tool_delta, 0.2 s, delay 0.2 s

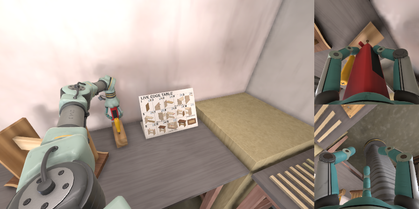R 566 337 -50, 0 100 0, -71 0 -71, 60, tips 0 -38 147, 33 19 146, -33 19 146. L -286 532 682, -3 100 0, -15 -1 99, 39, tips 0 25 145, 18 -17 145, -32 -8 145. Base. Head 45 33. Camera 1553, 0 54 84, 100 0 0

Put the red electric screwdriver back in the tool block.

R497500499500500500501t500500499i500501501m499500500 L500501522501499500485t500468481i464528467m548517468 B500500500
